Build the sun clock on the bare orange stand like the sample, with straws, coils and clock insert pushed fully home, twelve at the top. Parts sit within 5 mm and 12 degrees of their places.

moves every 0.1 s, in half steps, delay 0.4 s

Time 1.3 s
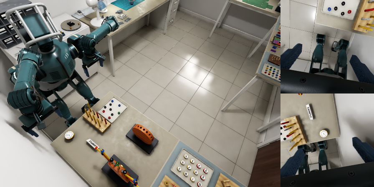C554 R407670322500600499440499420110e376633388 L436689426500600499441499419110e459646497

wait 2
B500503499
B500505497
B501508495
B501511493
B501513492
B501516491
B501518490
B501520488
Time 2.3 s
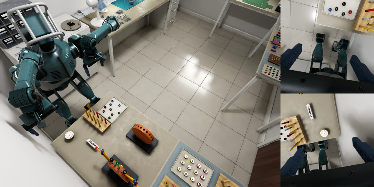C554 R407671323499600499439499421110e378633391 L439689427500600499439499420110e462646498

B502522487
B502525485
B502527484
B502529483
B503531482
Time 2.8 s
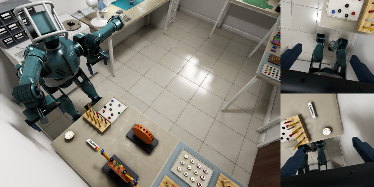C554 R408670329500600499436499423110e382633397 L443689431500600499437499423110e470646501

B503532482
B503533481
B502535479
B503537478
B503538478
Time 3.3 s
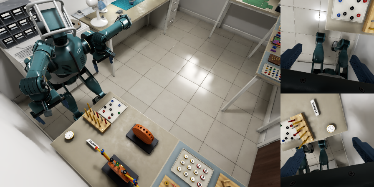C554 R411671338499600499431499428110e388633407 L454689438500600499431499427110e484646505

B503539477
B503539477
B504540476
B504540476
B503540477
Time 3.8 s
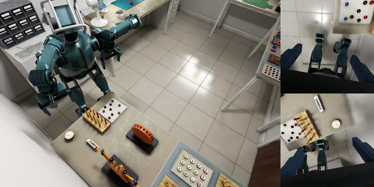C554 R415671347499600499426499433110e398633419 L464689444500600499426499433110e500646509

B503541476
B503541476
B504541476
B504540477
B503539477
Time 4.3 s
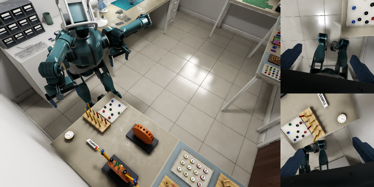C554 R420670359499600499420499441110e409633431 L478689451500600499420499440110e519646512

B503538477
B503538477
B503537479
B503536480
B503534480
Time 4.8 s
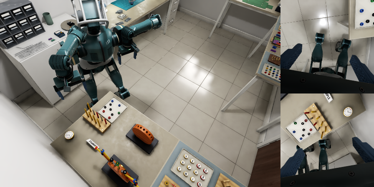C554 R425670369499600499415499448110e421633442 L492689455500600499415499447110e538646513

B503532480
B502530482
B502529483
B502527484
B502525485
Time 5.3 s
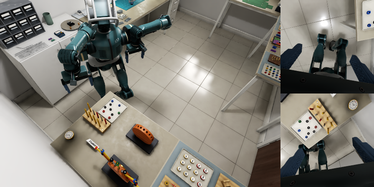C554 R431670378499600499411499454110e433633451 L504689458499600499411499454110e555646512

B502523487
B502521488
B501518489
B501516491
B501513492
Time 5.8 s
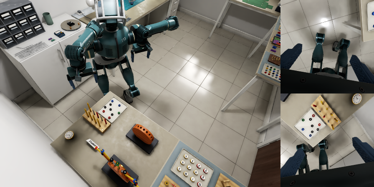C554 R436671383499600499409499459110e442633456 L512689460500600499409499459110e567646511

B501511494
B500508495
B500506497
hold
B502502498
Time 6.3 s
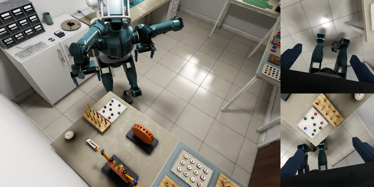C554 R439671387499600500407499462110e447633460 L518689461499600500408499462110e574646510

B505504495
B511509490
B517514485
B523518481
B528522476
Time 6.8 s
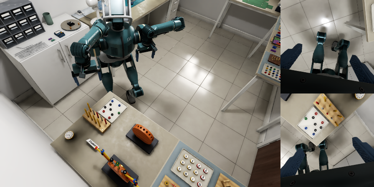C554 R439670387499600499407499463110e448633460 L519689460500600499407499463110e576646509

B533525472
B538528468
B541531465
B544533463
B546535461
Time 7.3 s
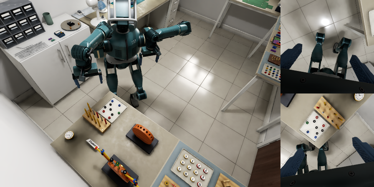C554 R442670381499600499404499470110e457633453 L527689448500600499405499470110e588646492

B548536459
B549536458
B548536459
B548536459
B546534461
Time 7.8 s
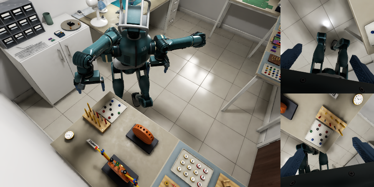C554 R447670367499600500401499486110e471633438 L541689420499600500401499485110e607646458

B544532463
B542531465
B538529468
B533526471
B528522475
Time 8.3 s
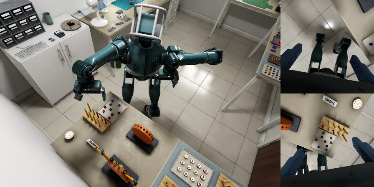C554 R448670356499600500400499499110e483633420 L549689395499600500400499498110e620646420

B523518480
B517513486
B512509490
hold
hold
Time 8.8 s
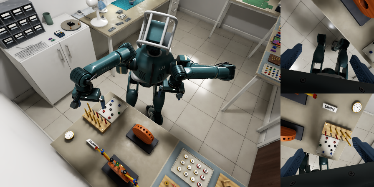C554 R449671346499600500400499510110e490633408 L554689375499600500400499509110e626646394

hold
hold
hold
hold
hold
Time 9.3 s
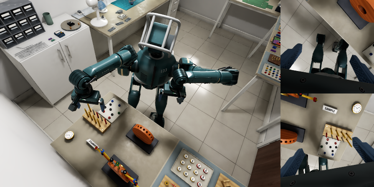C554 R449670345499600500401499511110e491633405 L554689373499600500401499510110e627646389

hold
R497498499
R491494499497498503500
R485490499496494506500
R478484500492492507500
R470478499491490510500
R460472502490486514500e501498504
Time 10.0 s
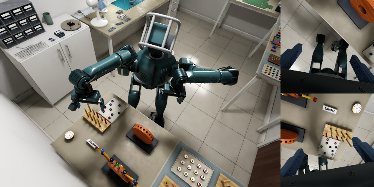C554 R448670345497600499401498510110e491633405 L554689373499600500401499510110e627646389

R454464503487484518500e503498503
R450458504487482522500e501494508
R443450507488480526500e498492511
R434442512488478530500e497492510
R430434518489476532500e498492511
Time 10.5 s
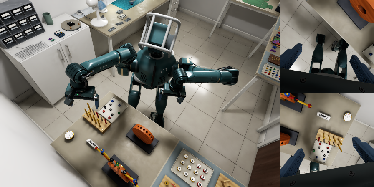C554 R438662345486598489401486498110e491632407 L554689373499600500401499510110e627646389

R428426523491476538500e499490513
R424416531495476543500e499488513
R420406542497476548500e499488515
R421398552502476551500e500490517
R424388563506478555500e500490517
